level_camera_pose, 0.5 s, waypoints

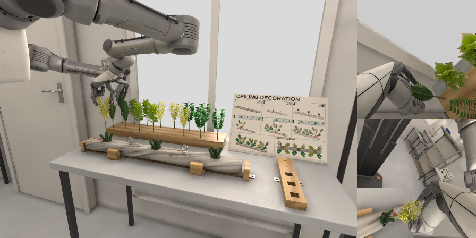R -345 189 941, -9 97 24, -94 0 -35, 27, tips 13 19 134, 16 78 135, 7 47 73, -11 45 65. L -362 234 1296, -26 96 10, -34 1 -94, 31, tips 13 -19 134, 16 -84 135, 7 -47 69, -11 -45 61. Base. Camera 397, 0 27 96, 100 0 0
R414547485491597524406500465027t500500500i500500500m500500500r500500500 L409558574474596510466501406031t500500500i500500500m500500500r500500500 B500500500

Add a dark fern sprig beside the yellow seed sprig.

R416529486493597525403500474047t498487500i500516500m500500505r500499505 L409528571480598504459496409016t500492499i501509499m500499499r500498499
